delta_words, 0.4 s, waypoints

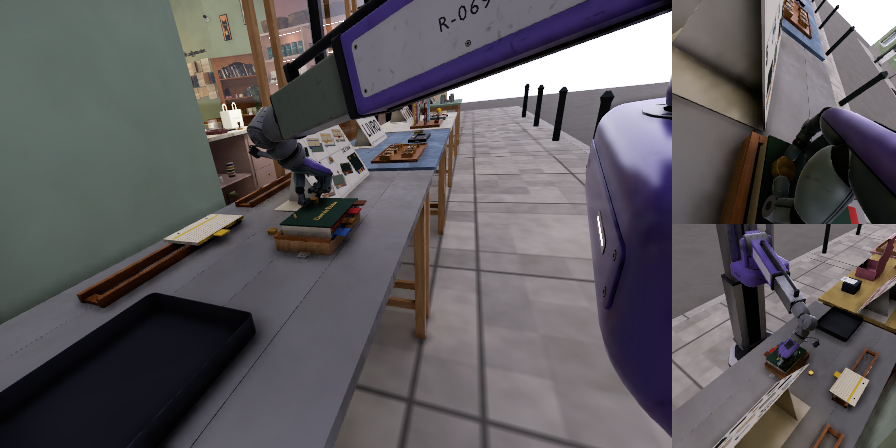R -84 246 734, 0 100 -1, 65 1 76, 3, tips 17 30 104, 18 64 104, 7 32 76, -8 29 69, -16 30 60. Base. Camera 1107, -5 39 92, 99 12 0

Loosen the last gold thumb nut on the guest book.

R right 1 away 2 ccw 53 close 3t502513494i502488493m500499496r500500495l500500497 B500500500
